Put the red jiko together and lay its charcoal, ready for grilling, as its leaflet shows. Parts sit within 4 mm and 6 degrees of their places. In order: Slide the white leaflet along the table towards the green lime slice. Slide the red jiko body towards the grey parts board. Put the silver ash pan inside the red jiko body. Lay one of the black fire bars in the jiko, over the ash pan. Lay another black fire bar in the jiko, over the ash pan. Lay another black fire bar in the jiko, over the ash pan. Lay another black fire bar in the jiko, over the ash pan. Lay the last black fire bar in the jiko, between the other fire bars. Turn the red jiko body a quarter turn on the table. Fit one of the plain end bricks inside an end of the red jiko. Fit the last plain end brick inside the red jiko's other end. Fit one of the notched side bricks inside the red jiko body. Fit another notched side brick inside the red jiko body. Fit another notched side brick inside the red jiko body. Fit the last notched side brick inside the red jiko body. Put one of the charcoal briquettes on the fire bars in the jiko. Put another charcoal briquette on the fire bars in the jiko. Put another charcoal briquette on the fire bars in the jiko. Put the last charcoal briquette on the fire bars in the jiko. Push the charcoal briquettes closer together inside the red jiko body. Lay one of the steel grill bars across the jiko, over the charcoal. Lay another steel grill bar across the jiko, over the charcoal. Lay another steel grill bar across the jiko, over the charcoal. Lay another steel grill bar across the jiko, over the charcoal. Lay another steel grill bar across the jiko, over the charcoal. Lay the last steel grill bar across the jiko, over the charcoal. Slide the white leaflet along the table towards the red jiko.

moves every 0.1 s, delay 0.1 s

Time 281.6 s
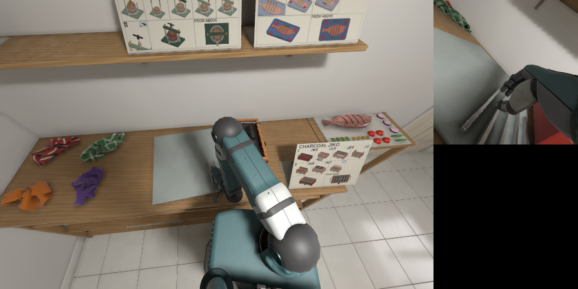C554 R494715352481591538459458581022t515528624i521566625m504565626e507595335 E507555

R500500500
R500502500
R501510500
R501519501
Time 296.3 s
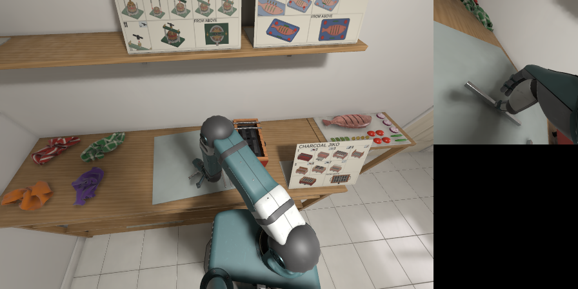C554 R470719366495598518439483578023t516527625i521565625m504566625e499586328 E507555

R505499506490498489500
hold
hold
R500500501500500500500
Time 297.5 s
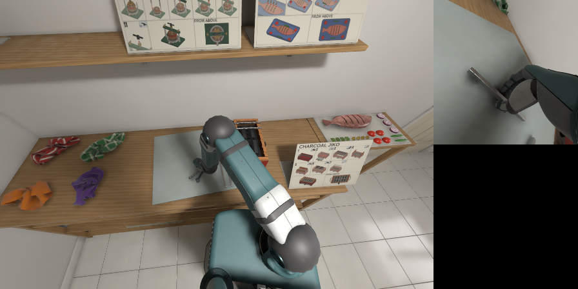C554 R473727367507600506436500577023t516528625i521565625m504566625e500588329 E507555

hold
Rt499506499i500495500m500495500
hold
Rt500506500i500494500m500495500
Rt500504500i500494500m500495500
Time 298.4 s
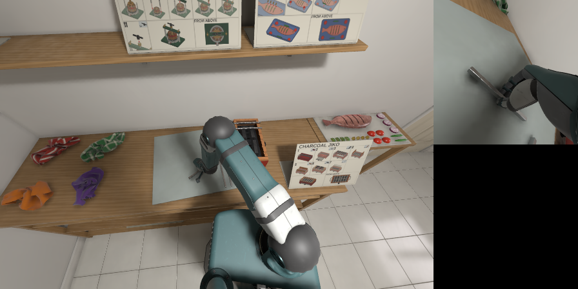C554 R473727368507600506436500577007t515535625i521557626m504557626e500588329 E507555

Rt501508497i500495497m500499498
Rt502514495i499494497m500499498
R500498500i499493498m500497499
R500485500
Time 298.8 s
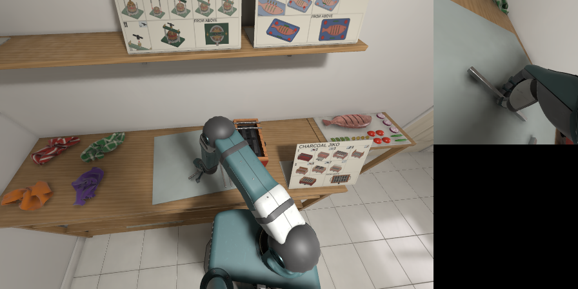C554 R473727367507600506436500577005t515536624i521555625m504556625e500588329 E507555

R500469501t501511497i500491497
R500451501m500496498
R502440501
R506435504500501500500
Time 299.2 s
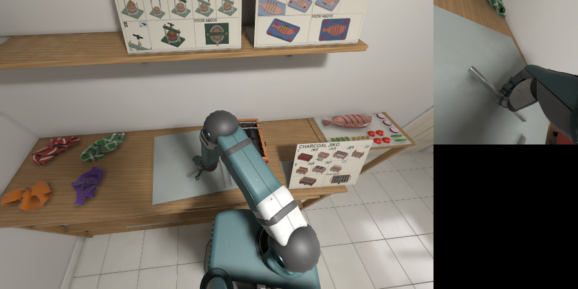C554 R473716367507600506436500577004t515536624i522555626m504556625e502578326 E507555

R514439509500503500500
R531457520500508500500
R547476531499513500500
R556491537499515500500
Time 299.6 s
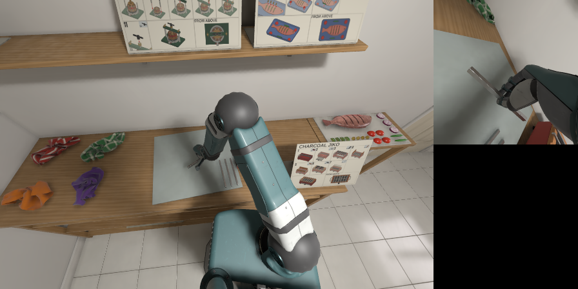C554 R479693372507600506440499580004t515536624i522555626m504556625e511559320 E507555

R559496539499515500500
R560499538500515500500
R560499539500515500500
R561499539500515500500
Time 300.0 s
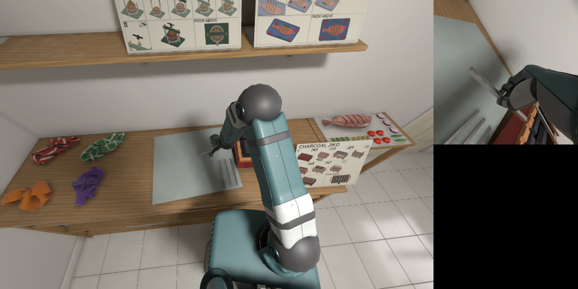C554 R501691386508600503458500591004t515536624i522555626m504556625e524558324 E507555

R561499539500514500500
R561499538500513500500
R561499538500513500500
R560498538501512500500
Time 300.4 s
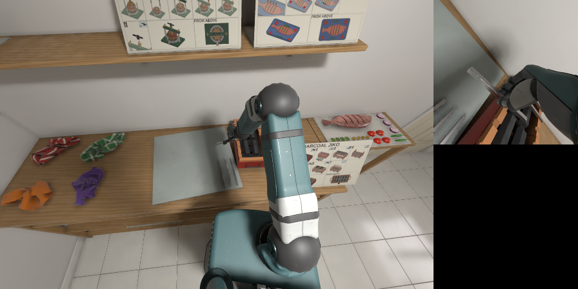C554 R524691401508600501477501597004t515536624i522555626m504556625e536562330 E507555

R557499536501511500500
R548499530501509500500
R538499523500507500500
R522499512500504500500
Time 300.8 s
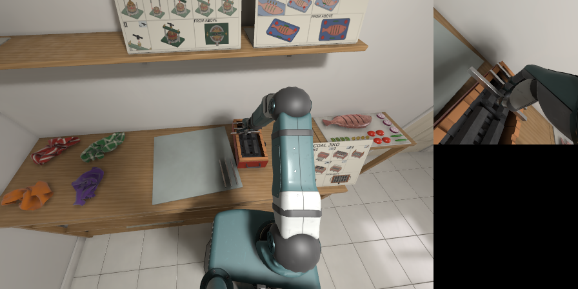C554 R546691415507600500493500600004t515536624i522555626m504556625e547567334 E507555

R509498505
R502499500
hold
hold
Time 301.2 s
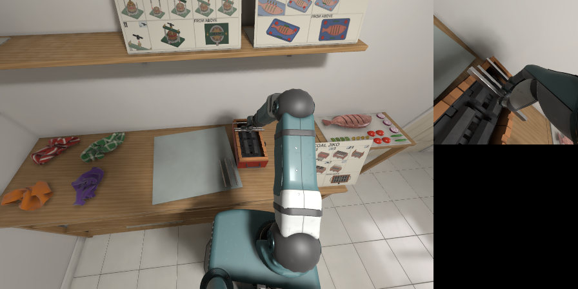C554 R552690419507600500496501600004t515536624i522555626m504556625e549569335 E507555

hold
R501508499
R502516498
R502518498
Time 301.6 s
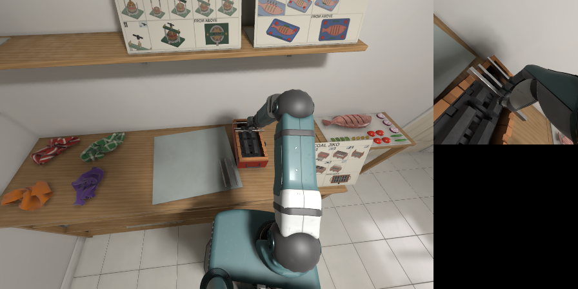C554 R552693418507600500496501600004t515536624i522555626m504556625e550570335 E507555

R501513500
R500510499
R500508500
hold
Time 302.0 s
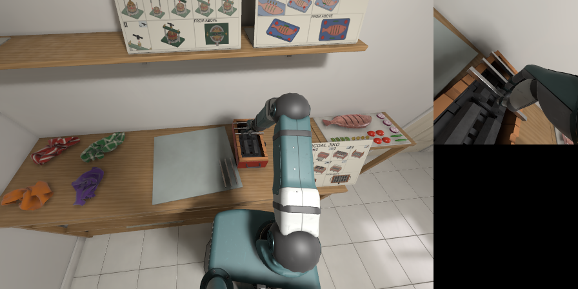C554 R552698418508600500496501600004t515536624i522555626m504556625e550574337 E507555

R500501500
hold
hold
hold
Rt501509498i499494498m500497499
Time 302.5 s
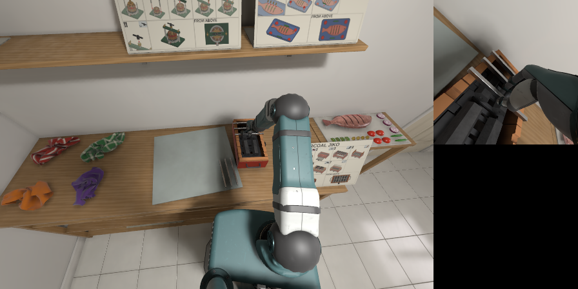C554 R552699418508600500496500600004t515536624i522555626m504556625e550575338 E507555

Rt500503499i500498499m500499499
Rt500499500i500501500m500501500
Rt500497500i500503500m500503500
Rt500495500i500505500m500505500
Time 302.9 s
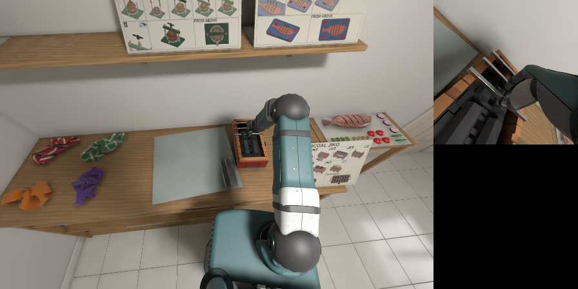C554 R552699418508600500496501600006t515535624i522556626m504557625e550575338 E507555

Rt500495500i500507500m500505500
Rt500498500i500505500
R500499500
R499488498501500500500
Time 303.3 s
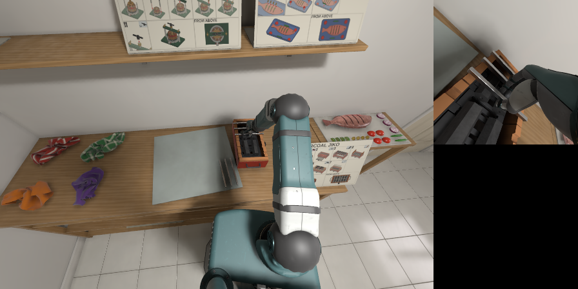C554 R552699418508600500496501600017t515530624i522563626m504562625e550575338 E507555

R496476493502500500500
R485478475505499501500
R473490456508497501500
R466500444510496502500i499499500
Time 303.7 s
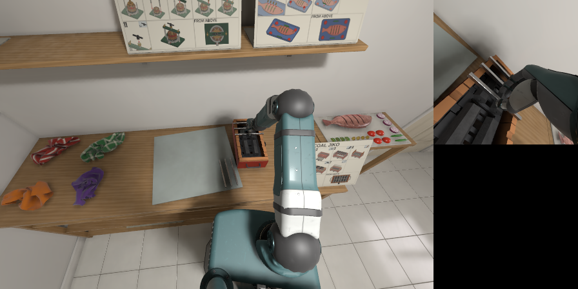C554 R549692414507600503496497600017t515531624i522563626m504562625e548568334 E507555

R463502441511495502500
R463503440511494503500
R463503439511494503500
R462503439511493504500
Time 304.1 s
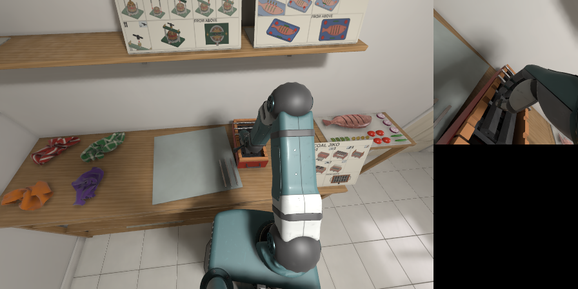C554 R536692392504598519489481598017t515531624i521562626m504562625e542561329 E507555

R461504440511492505500
R462507441511490505500
R464514444510490505500
R473532458507492504500
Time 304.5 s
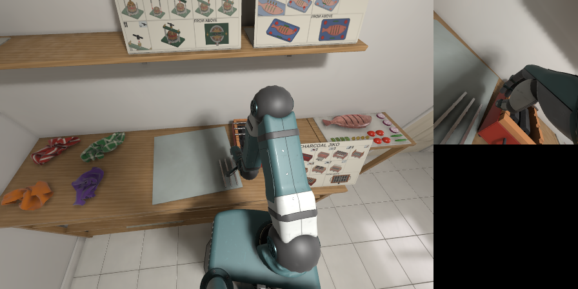C554 R521693368495594535480465592017t515531624i521562626m504562625e531565331 E507555

R484549475504495503500
R492553489
R497544496
R499526498
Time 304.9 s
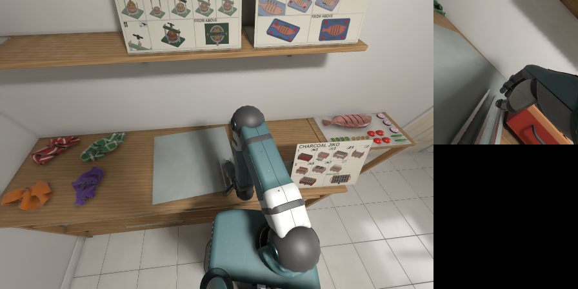C554 R513709356488591540475458587017t515531624i521562626m504562625e522590339 E507555

hold
R499501500500500500500
hold
R500501500t500498500i500503500m500503500
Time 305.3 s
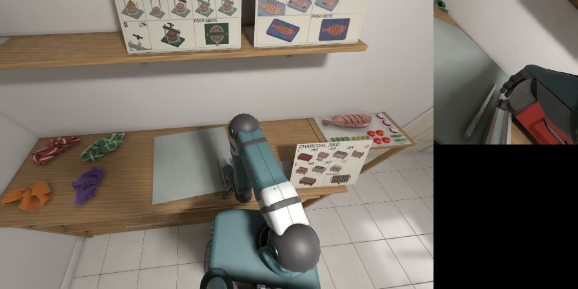C554 R513716356488591541474458587017t515531624i521562626m504562625e521597341 E507555

R500509499
R500519500t500498500
R500522500
R500519500
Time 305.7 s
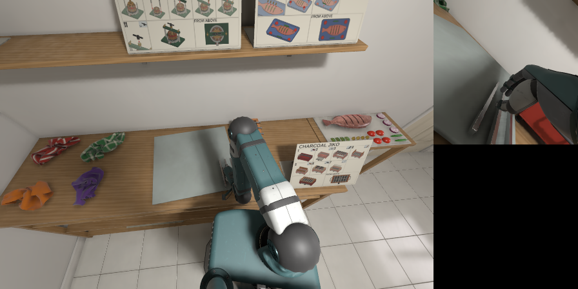C554 R512721356488591540474458587021t515529625i521565626m504565625e521601341 E507555

R500513499
R499508499
R491503498500497500500
R480501497500494500500
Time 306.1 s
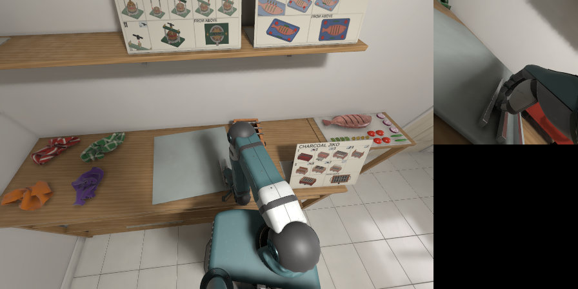C554 R512726356488591540474458587022t515529624i521565626m504565625e521607342 E507555

R473500497500493500500
R471500498500492500500
R471500500500492500500t501499500
R471500502500493500500
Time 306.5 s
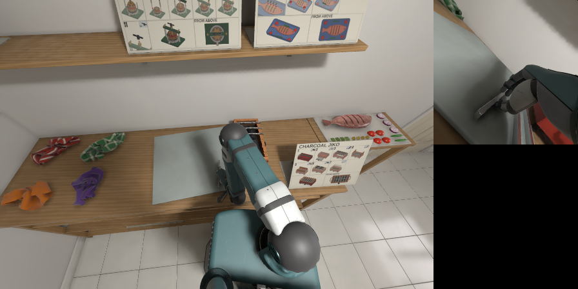C554 R501726355484591539465458584021t514529624i521565626m504565625e513606339 E507555

R471500504500494500500
R471500506500494500500
R472500509500495501500t502499500
R473500511500496501500
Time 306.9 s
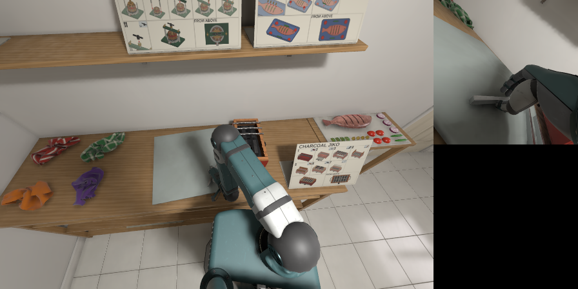C554 R490726357481591537458458580022t514528624i521565626m504565625e506604336 E507555

R474500514500496500500
R475500516500496500500
R477500518
R480500519500498500500
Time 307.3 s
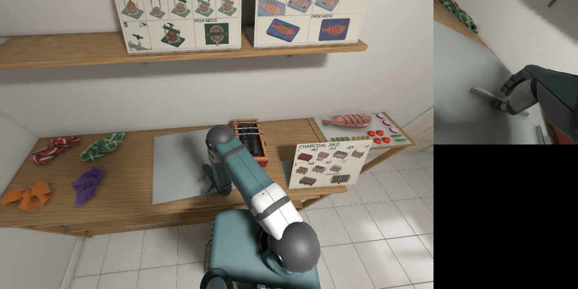C554 R479726363478591536454458578022t516528624i521565626m504565625e502602333 E507555

R486498513t500500501
R493494506
R501485501498500498500
R506477499495500495500t499501500
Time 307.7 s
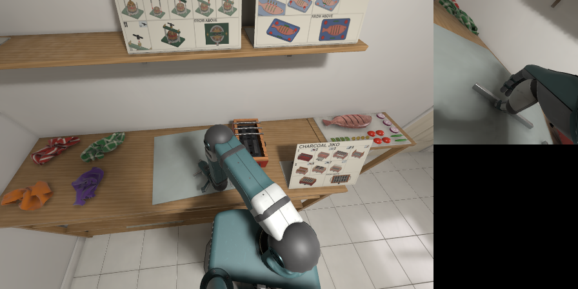C554 R475724367478591536452458577023t516527625i521565626m504565625e501601332 E507555

R508482504488499488500
R509492510481497481500
R508498512480496480500
R507499510483497484500
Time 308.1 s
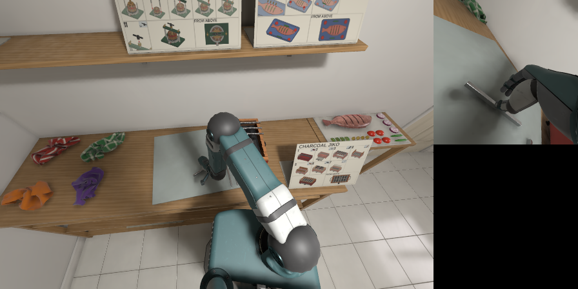C554 R478719369496598517445483582022t515528625i521565626m504565625e504586331 E507555

R505499506489498491500
hold
hold
R500500500500500500500
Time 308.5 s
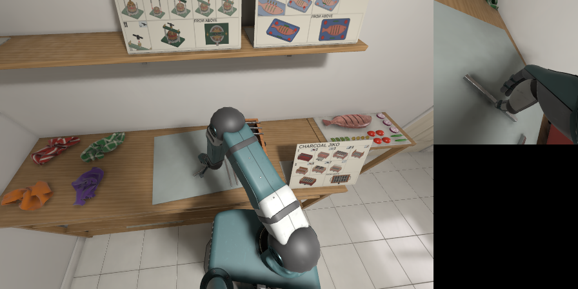C554 R480719371507600505442500581022t515528625i521565626m504565625e506580330 E507555

R500501500
R501510500
R502520500
R502522501
R501518501
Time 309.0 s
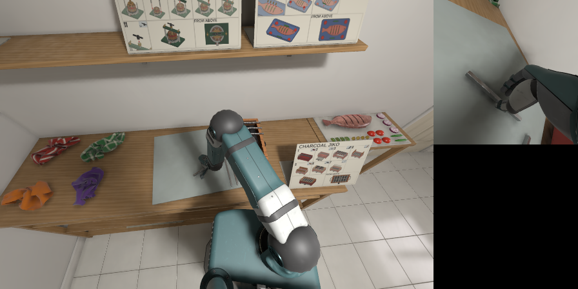C554 R481724371507600505442500581022t515528625i521565626m504565625e506583331 E507555

R500510500
hold
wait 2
Rt500507499i501494499m500496500
hold
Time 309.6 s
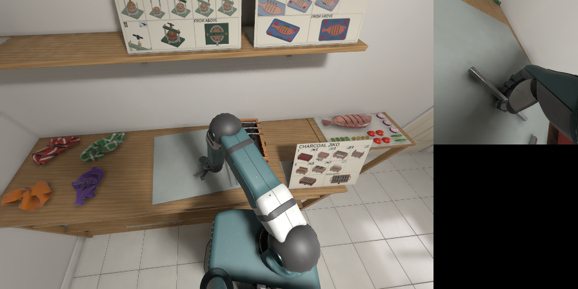C554 R481727371507600505442500581022t515528625i521565626m504565625e505588332 E507555

Ri500495500m500495500
Rt500504500i500496500m500495500
Rt500503500i500496500m500495500
Rt500503500i500495500m500495500
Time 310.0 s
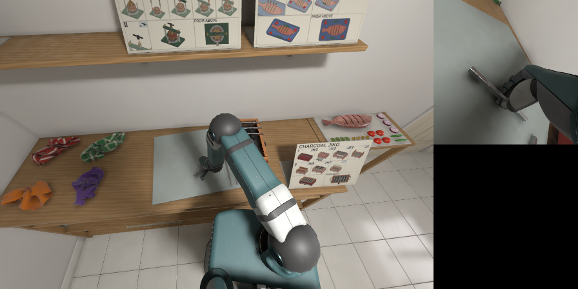C554 R481727371507600505442500581009t515535624i521559625m504560625e505588332 E507555

Rt500499500i500501500m500495500
Rt500504499i499498499m500499499
Rt501509497i499496498m500499498
Rt501514495i499493497m500498498
R500498500t501512496
